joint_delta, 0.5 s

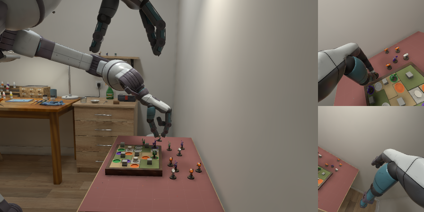R joints 83 43 -27 123 54 -114 45, 653 -234 1214, 0 0 -100, 100 0 0, 119, tips 21 -14 152, 30 130 154, 6 130 155. L joints 91 49 -84 111 36 -63 72, 748 130 890, 7 -10 -99, -100 3 -7, 0, tips 22 -42 153, 24 -71 154, 9 -54 88. Torso joints 473. Base. Camera 726 -764 1181, 1 98 -19, 100 -1 3

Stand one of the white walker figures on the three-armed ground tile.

R500500499501500499500500 L476511485503493506526499t500498499i501503500m499500500 B500500500
